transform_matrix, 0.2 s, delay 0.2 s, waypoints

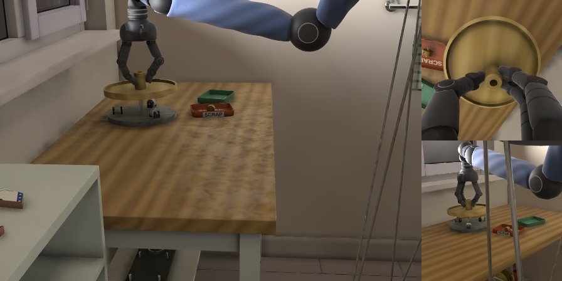R 906 -150 909, 0 0 -100, 80 60 0, 23, tips 0 -23 175, 15 22 177, -15 23 178. Base. Camera 68 1378 1255, 35 -88 -30, -93 -37 -1
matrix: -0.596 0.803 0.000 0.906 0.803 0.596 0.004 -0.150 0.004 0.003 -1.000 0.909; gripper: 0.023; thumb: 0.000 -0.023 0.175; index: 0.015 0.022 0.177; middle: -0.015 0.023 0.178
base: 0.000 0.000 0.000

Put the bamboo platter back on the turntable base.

matrix: -0.584 0.812 0.000 0.907 0.811 0.584 0.009 -0.150 0.007 0.005 -1.000 0.889; gripper: 0.009; thumb: 0.000 -0.006 0.169; index: 0.015 0.010 0.173; middle: -0.015 0.008 0.173
base: -0.001 0.001 0.000
